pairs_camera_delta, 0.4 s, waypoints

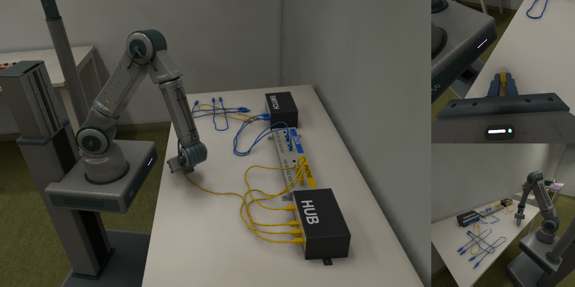R -135 84 1376, -29 24 93, 88 -31 36, 13. Base. Camera 816, -8 -84 -54

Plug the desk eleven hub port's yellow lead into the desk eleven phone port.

position x=+9 y=-19 z=-15 rotation rx=-1.1 ry=-0.3 rz=-0.7 grip=-13 | base forward=+0 left=+0 turn_left=+0.0
